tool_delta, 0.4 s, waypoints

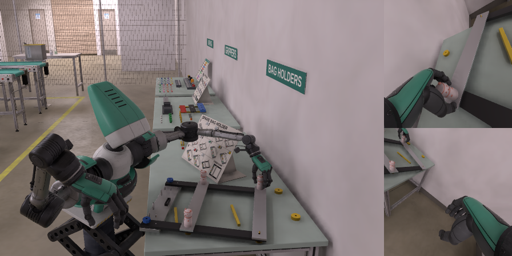R -216 464 737, 1 100 1, 99 -1 16, 45, tips 15 17 124, 21 76 125, 4 76 125, -13 77 122, -28 79 109. L 333 757 1518, -1 100 1, -62 -1 79, 43, tips 14 -17 124, 24 -76 125, 6 -76 125, -10 -41 61, -22 -40 56. Base. Camera 821, 0 30 95, 100 0 0

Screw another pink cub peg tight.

R499501500500500500501t500500500i500501500m500500500r500500500l500500500 L500499501501500413501t500501500i500500500m500500500r500502504l500500503 B500500500
